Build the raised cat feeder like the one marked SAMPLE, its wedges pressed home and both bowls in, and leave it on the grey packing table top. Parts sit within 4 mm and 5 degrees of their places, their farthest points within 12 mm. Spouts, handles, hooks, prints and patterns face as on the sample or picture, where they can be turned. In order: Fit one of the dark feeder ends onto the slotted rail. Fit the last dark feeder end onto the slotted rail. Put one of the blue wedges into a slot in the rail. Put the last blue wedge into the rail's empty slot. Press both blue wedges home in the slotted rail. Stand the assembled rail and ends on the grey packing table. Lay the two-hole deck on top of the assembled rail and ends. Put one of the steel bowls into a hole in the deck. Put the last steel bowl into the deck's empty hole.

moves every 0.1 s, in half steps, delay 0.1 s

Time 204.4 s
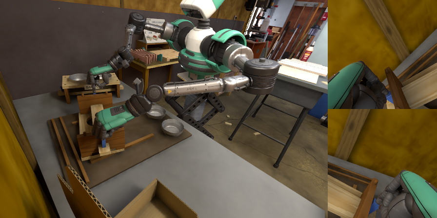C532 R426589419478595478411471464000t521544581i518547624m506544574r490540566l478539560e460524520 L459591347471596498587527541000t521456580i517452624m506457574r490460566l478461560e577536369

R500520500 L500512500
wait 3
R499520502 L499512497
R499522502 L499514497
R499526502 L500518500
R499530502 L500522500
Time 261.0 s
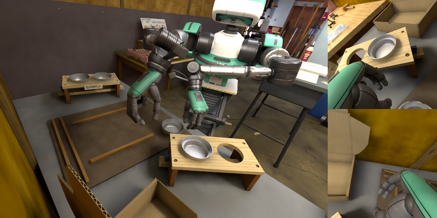C532 R493567344527594479410517459025t515527624i523567625m507566625r490540566l479539560e490531448 L533597382488599499460496591025t515473624i524433626m506434625r490460566l479461560e615536395

R494496500498500499500 L472514513505498493500
L489506507
L497500501e495510502
hold
hold
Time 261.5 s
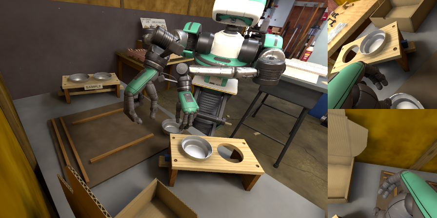C532 R492566344527593477410516459025t515527624i523567625m507566625r490540566l479539560e488531449 L528600384493600502458495591025t515473624i524433626m506434625r490460566l479461560e605540400

hold
L500512500
L500526500502500501500e499526502
L500544500e500542504
L500554500
L499550502
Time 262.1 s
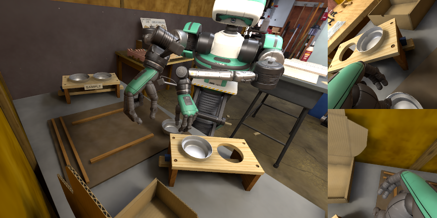C532 R492566344527593477410516459025t515527624i523567625m507566625r490540566l479539560e488531449 L528605384493600503458494591025t515473624i524433626m506434625r490460566l479461560e605544400

L501536503e500528506
L501518503500500500500
hold
L500500500
Lt500497500i500503500m500502500
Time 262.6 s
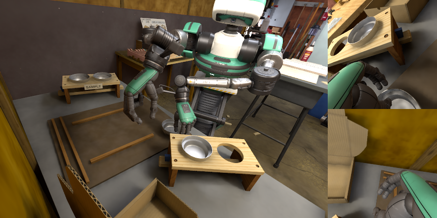C532 R492566344527593477410516459025t515527624i523567625m507566625r490540566l479539560e489531449 L528613384493600503458494591025t515473624i524433626m506434625r490460566l479461560e604550402

Lt500495500i500506500m500505500
Lt500495500i500506500
Lt500495500i500506500m500505500
Lt500495500i500506500m500505500
Lt500496500i500506500m500505500
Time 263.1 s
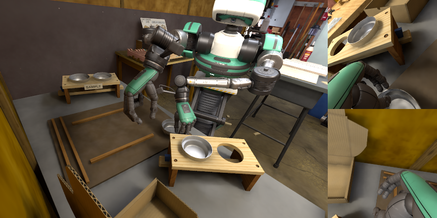C532 R492566344527593477410516459025t515527624i523567625m507566625r490540566l479539560e489531449 L528613384493600503458494591012t515467624i524440626m506439625r490460566l479461560e604550402

Lt500495500i500506500m500505500
Lt500495500i500506500m500505500
Lt500495500m500505500
Lt500499500m500501500
Lt500492497i499505497m500502498r500500499l500500499
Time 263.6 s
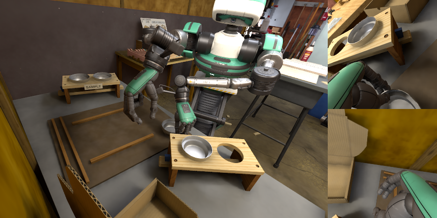C532 R492566344527593477410516459025t515527624i523567625m507566625r490540566l479539560e489531449 L528613384493600503458494591000t515462625i524447627m506447626r490460566l479461560e604550402

Lt501486494i498508497m500504497r500500497l500500497
Lt502482492i497509496m499506496
Lt502483493r500500497l501500497
L500498500i497510496m499507497r500500497
L500488500l501499498
L500474500r500500497l500500498
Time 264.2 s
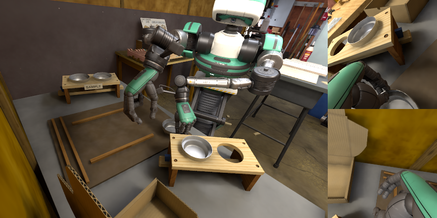C532 R492566344527593477410516459025t515527624i523567625m507566625r490540566l479539560e489531449 L528613384493600503458494591000t515460624i524448626m505447624r490460562l479460556e604550402

L501456498
L506442496r500499497l500500498
L520432482502498501500
L537430463
L553430443504496501500t503483494r500499498l500499498
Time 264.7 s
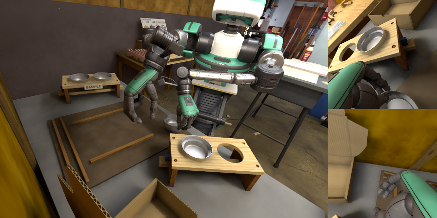C532 R491566344528593477410516459025t515527624i523567625m507566625r490540566l479539560e489531449 L529602383492600503458494590000t515461624i524448626m505447624r490460558l479460553e607546400

L563432432504496501500e565462468
L570440426504496501500e568464472
L576450421504496501500m500506497r500498499l500499499e568472476
L579462418504496501500e571482481
L580470416504496501500e569488485
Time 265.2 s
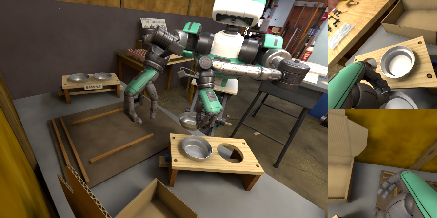C532 R492566344527593477410516459025t515527624i523567625m507566625r490540566l479539560e489531449 L545586366491599505455491589000t515461624i524449626m505448624r490458556l478459551e623538392

L580476415504496501500e565490490
L580478415504496501500e558490494
L580478415504494501500e555490497
L576484421504496501500e548492498
L562496435504496501500
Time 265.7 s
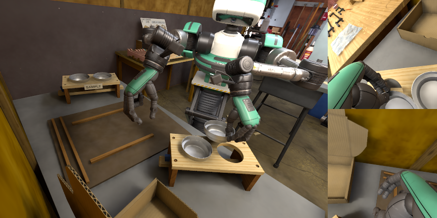C532 R492566344527593477410516459025t515527624i523567625m507566625r490540566l479539560e489531449 L565580345489599508452487587000t515461624i524449626m506448624r490457556l478458551e639535390

L545508453
L523522477
L510526491
L500520500
hold
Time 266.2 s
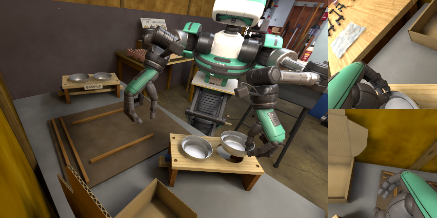C532 R492566344527593477410516459025t515527624i523567625m507566625r490540566l479539560e488531449 L575583334488599510451486586000t515461624i524449626m506448624r490457556l478458551e644536390

hold
hold
L495506502502500501500
L490514503
L492522504502500501500
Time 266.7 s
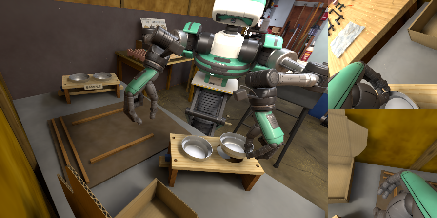C532 R492566344527593477410516459025t515527624i523567625m507566625r490540566l479539560e488531449 L574584334488599510450485586000t515461624i524449626m506448624r490457556l478458551e644537390

L497524501502500501500
L502526501
L500524500
L500522500
L499518502t503486495i498507497m500504498
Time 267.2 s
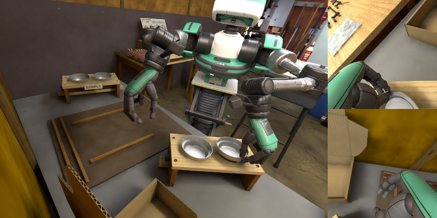C532 R492566344527593477410516459025t515527624i523567625m507566625r490540566l479539560e488531449 L573590335488599511451484585000t515461624i524449626m506448624r490457556l478458551e643540390

Lt501495498i499502499m500501499
Lt500501500i500499500m500499500
Lt500502500i500499500m500499500
L500500500t500502500i500498500m500498500
L500500500t500502500i500498500m500498500
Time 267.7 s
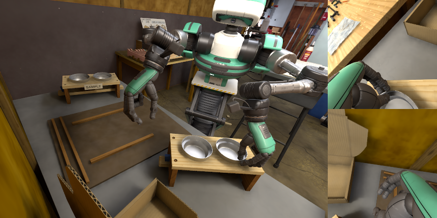C532 R492566344527593477410516459025t515527624i523567625m507566625r490540566l479539560e488531449 L573593335488599511451484585002t514463624i524447626m506446625r490457556l478458551e643541390

Lt500505500i500493500m500495500r500501502l500501501
Lt500510500i500487500m500489501l501503503
Lt501508500r500502506l500501504
Lr500501504l500501503
Li500496500m500497500l501501505
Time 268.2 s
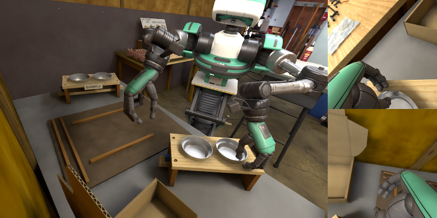C532 R492566344527593477410516459025t515527624i523567625m507566625r490540566l479539560e488531449 L573593335488599511451484585021t515472624i523436625m506436625r490459559l478460553e643541390

Li500497500r500500502l501501504
L502498501m501498500l501500504
L502488501r500500502l500500502
L500474500r500500502
L501452503i500501500e501474498
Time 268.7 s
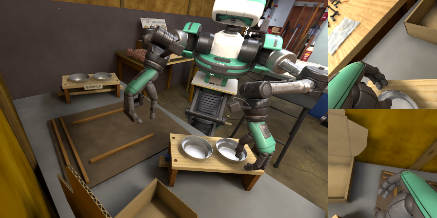C532 R492566344527593477410516459025t515527624i523567625m507566625r490540566l479539560e488531449 L573592335488599511451484585026t515473624i523432625m507433625r490459563l479461559e643541390

L504438508m500501500r499500502e506468500
L514432526e523470500
L524434549i500501500e540476502
L532440563r500501501e547480505
L533444561e547480506
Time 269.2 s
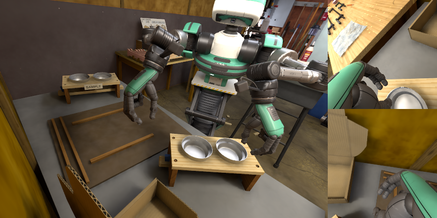C532 R491566344528593478410516459025t515527624i523567625m507566625r490540566l479539560e488532449 L576578340488599511451484586025t515473624i523433625m507433625r490459565l478461559e648535390

L527458548
L517476534
L507486515
hold
hold
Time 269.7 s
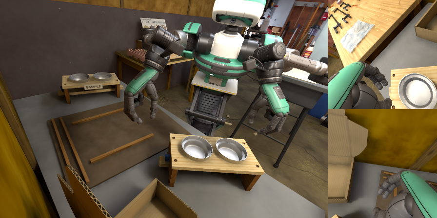C532 R492566344527593477410516459025t515527624i523567625m507566625r490540566l479539560e488532449 L581569350488599511451485586025t515473624i523433625m507434625r490460566l478461559e656532391

hold
hold
hold
hold
hold
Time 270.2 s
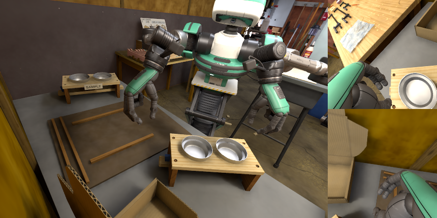C532 R492566344527593477410516459025t515527624i523567625m507566625r490540566l479539560e488532449 L581569350488599511451484586025t515473624i523433625m507434625r490460566l478461559e655532391

hold
hold
hold
hold
hold
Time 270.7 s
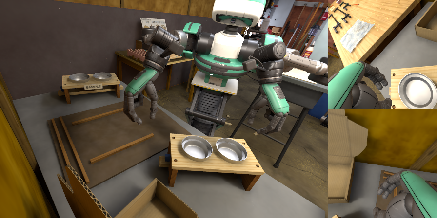C532 R492566344527593477410516459025t515527624i523567625m507566625r490540566l479539560e488532449 L581569350488599511451484586025t515473624i523433625m507434625r490460566l478461559e655532391

done
